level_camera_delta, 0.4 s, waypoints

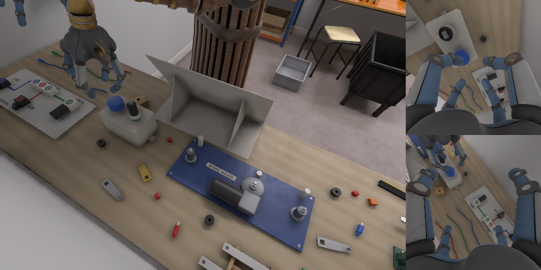R -491 307 689, 18 74 -64, -91 37 17, 195, tips 0 -110 179, 109 0 179, 0 109 179, -109 0 179. L -310 433 500, -15 98 -8, -10 -10 -99, 68, tips 0 44 179, 44 0 179, -1 -44 178, -43 0 179. Base. Camera 644, 3 81 59, 100 -4 0

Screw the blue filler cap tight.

R500500500500500500500m500500500 L459419478485498529501t500500500i500500500m500500500r500500500 B500500500
